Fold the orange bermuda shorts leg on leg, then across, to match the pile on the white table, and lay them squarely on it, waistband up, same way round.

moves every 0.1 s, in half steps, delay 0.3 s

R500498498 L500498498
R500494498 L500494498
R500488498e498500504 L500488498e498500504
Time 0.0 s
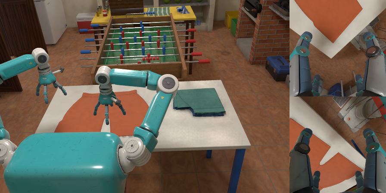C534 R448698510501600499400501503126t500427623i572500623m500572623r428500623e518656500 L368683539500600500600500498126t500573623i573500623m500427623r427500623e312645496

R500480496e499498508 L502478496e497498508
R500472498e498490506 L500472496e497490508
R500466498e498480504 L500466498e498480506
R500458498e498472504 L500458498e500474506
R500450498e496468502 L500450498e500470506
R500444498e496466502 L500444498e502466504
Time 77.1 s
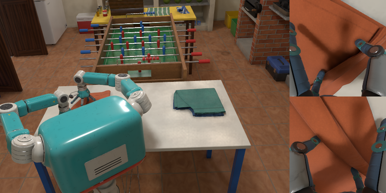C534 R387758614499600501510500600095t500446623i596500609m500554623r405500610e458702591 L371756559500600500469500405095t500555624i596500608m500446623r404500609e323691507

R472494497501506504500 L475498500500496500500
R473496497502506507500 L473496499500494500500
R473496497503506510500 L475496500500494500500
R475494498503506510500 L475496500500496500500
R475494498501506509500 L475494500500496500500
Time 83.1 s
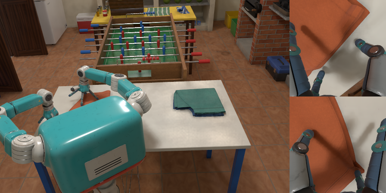C534 R381756630482598500499499600125t500430623i596500609m500569623r405500610e452701589 L348754561500600500483500401095t500554624i596500608m500446623r404500609e313690498

R482496496501500504500
R484494497501500504500
R486496497
R487496494501500503500
hold
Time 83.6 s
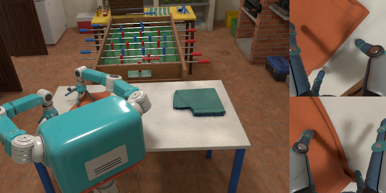C534 R374756630478597500499499600125t500430623i596500609m500569623r405500610e445700585 L348754561500600500483500401095t500555624i596500608m500446623r404500609e313690498

R504496495
hold
hold
R510484489t500504500m500496500 L501492498t500495500m500504500
R513474486501500498500t500512500m500489500 L503488499t500487500m500512500
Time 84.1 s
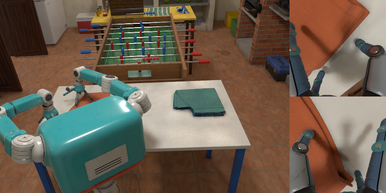C534 R371756631476597501499499600125t500430623i596500609m500569623r405500610e439698582 L348754561500600500483500401095t500554624i596500608m500446623r404500609e313690498

R517470482499500496500t500512500m500489500 L503486497500498500500
R513468479499500496500t500509499m500490499 L501488496m500512500
R514464477499500496500t500505499m500490499e519486511 L501486496t500496500m500505500
R517464474499500496500t500504500m500489500e521484513 L503484497t500497500m500505500
R518466472499500496500t500505500m500488500 L502484494500498500500t500495500
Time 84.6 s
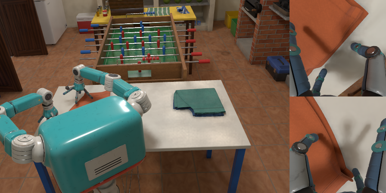C534 R373752628478598501499499600103t500442624i596500609m500559624r405500610e443698585 L348752561500600500484500401073t500543624i596500608m500456623r404500609e313689498

R521470469499500496500t500507500m500488500 L503484492t500492498i499500501m500512497r501500501
R523474464499500496500t500508500m500489500 L503484492500498500500t500498500i501500500m500502500r499500500
R526478460500500494500t500508500m500495500 L503484492
R533478454502498494500t500508500m500496500 L503484492500498500500
R540478446502498494500 L503486491500496500500
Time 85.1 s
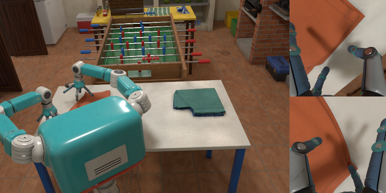C534 R377744622482598501499499600078t500451623i596500609m500542623r405500610e452695590 L348749560501600500485500401055t500535623i596500609m500466622r404500609e312687497

R548480440500500494500t500508499i499500501m500485497r500500499 L505486491
R550482435501500492500t500503500i500500499m500499500r499500499 L505488491
R552482429503498492500t500508499i499500500m500491498r499500499e543494511 L504490489502498501500
R553484425503498492500t500500501i501500499m500506501e537494509 L505492487502496501500
R554484423501498492500i502500498r497500497e532494507 L506494487502496501500
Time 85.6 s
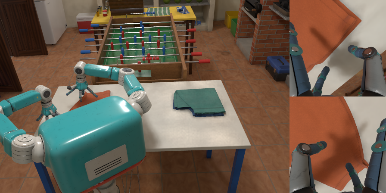C534 R387739608488599502499498600056t500462623i596500609m500532622r406500611e464695594 L349746558501600500487500401060t500537624i597500608m500464623r405500610e312685496

R550486422501498492500i502500498 L506496487502496501500
R546488423501498492500t500499500i503500497 L507496486503494499500
R541492423500498494500i502500498 L508494482503494499500
R533496429502500494500i502500498 L509496480502494501500
R527498433e496486499 L511496481504496501500
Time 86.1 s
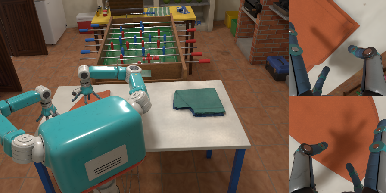C534 R401735588495600505497495600059t500463624i593500611m500536623r406500611e474693597 L350745555500600502491502400060t500537624i597500608m500464623r405500610e310684495

R522500436501500496500i502500498e494474500 L513496479504496499500
R520502437i504500496e488484498 L512496477503496499500
R519508439501500498500 L512496477502496501500
R518508443 L513494479502496501500
R517510445502500501500 L514496477503496499500
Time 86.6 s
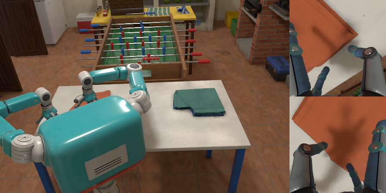C534 R409735570499600506496494600060t500463623i592500613m500536623r406500611e475690597 L353744550500600505495505400060t500537624i597500608m500464623r405500610e308684492

R514510448503500499500 L512496477503494499500
R511512449 L512496477
R510514453 L513496479502496501500
R509514456502500501500 L513498481
R508514458 L513498481502498501500
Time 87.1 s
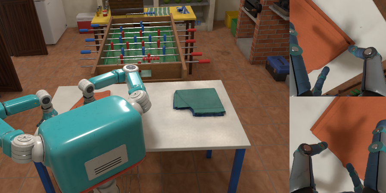C534 R413738556499600508496492600060t500463623i592500612m500536623r406500611e470691596 L356744545500600507500507400060t500537624i597500608m500464623r405500610e306683489

R505514461 L512498479502496501500
R504512463501500498500 L511496481
R503512467 L510496484502498501500
R501510473502500501500 L509496486503498499500
R501506484
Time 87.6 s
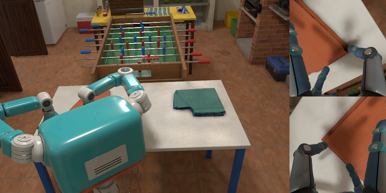C534 R414742545499600509496491600060t500463623i592500612m500536623r406500611e463694594 L359744540500600509503509400060t500537624i597500608m500464623r405500610e305683488

L504498495
hold
hold
hold
hold
hold
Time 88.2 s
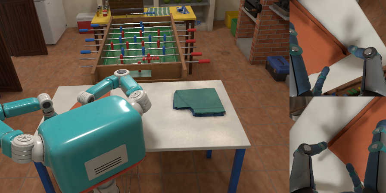C534 R415745540500600510496490599060t500463623i592500612m500536623r406500611e458696592 L360744538500599510504510401060t500537624i597500608m500464623r405500610e305683487

R500498500
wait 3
L501496498
R501496498 L499498496 B500500498
R499496497500498500500 L499498496499498502500 B500500495
L499498496 B501500492
R499498496 L499496496500498500500 B501500488
R497498495500498500500 L498496493 B501500485
